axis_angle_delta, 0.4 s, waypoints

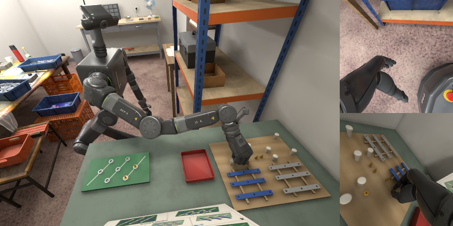R 660 -479 875, 0 0 -100, 47 -88 0, 0, tips 15 37 124, 16 55 126, 7 44 73, -10 41 65, -22 39 58. L 103 400 347, -26 -48 -84, -57 -62 54, 96, tips 15 12 123, 21 -106 124, 4 -106 125, -13 -107 122, -28 -104 102. Base. Camera 393 -847 1472, -2 76 -65, 100 -2 -6

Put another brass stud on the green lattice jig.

right position: -0.9 0.1 3.7; rotation: -0.01 -0.04 1.00 2.0; thumb: 0.0 0.1 0.0; index: 0.0 -0.1 0.0; middle: 0.0 0.0 0.0; ring: 0.0 0.0 -0.1; little: 0.0 0.0 0.0
left position: 0.0 0.0 0.0
base: 0.0 0.0 0.0
